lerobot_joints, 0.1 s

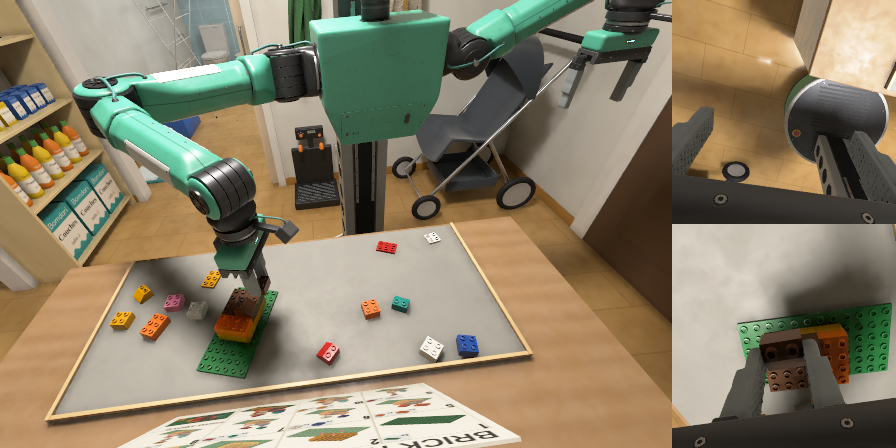R joints 98 63 -104 106 -88 82 -30, 559 -361 123, 1 1 -100, 95 -30 0, 30. L joints -7 116 25 126 -59 88 -137, 398 369 320, 0 0 -100, 0 -100 0, 110. Torso joints 613. Base. Camera 954 -251 567, -76 9 -65, 17 98 -7
{"right_j1.pos": 98.5, "right_j2.pos": 62.6, "right_j3.pos": -103.9, "right_j4.pos": 105.6, "right_j5.pos": -87.8, "right_j6.pos": 81.9, "right_j7.pos": -30.0, "right_grip.pos": 28, "left_j1.pos": -6.9, "left_j2.pos": 115.7, "left_j3.pos": 25.2, "left_j4.pos": 125.7, "left_j5.pos": -59.4, "left_j6.pos": 88.2, "left_j7.pos": -137.5, "left_grip.pos": 100, "t1.pos": 613.0, "forward.pos": 0.0, "left.pos": 0.0, "turn_left.pos": 0.0}

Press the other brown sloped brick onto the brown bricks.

{"right_j1.pos": 98.1, "right_j2.pos": 67.2, "right_j3.pos": -103.6, "right_j4.pos": 103.9, "right_j5.pos": -88.8, "right_j6.pos": 82.8, "right_j7.pos": -34.5, "right_grip.pos": 17, "left_j1.pos": -7.0, "left_j2.pos": 115.7, "left_j3.pos": 25.2, "left_j4.pos": 125.6, "left_j5.pos": -59.5, "left_j6.pos": 88.2, "left_j7.pos": -137.5, "left_grip.pos": 100, "t1.pos": 612.8, "forward.pos": 0.0, "left.pos": 0.0, "turn_left.pos": 0.0}
